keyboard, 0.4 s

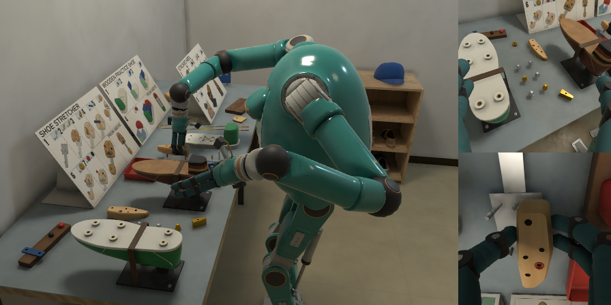R -191 779 1463, -5 100 7, -16 6 -98, 32, tips 0 -25 145, 12 23 146, -12 25 146. L -75 557 896, -70 48 53, 61 0 80, 126, tips 0 75 145, 12 -74 147, -12 -74 147. Base. Camera 834, 0 48 88, 100 0 0

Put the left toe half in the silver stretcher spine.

R> a1 f3 x15
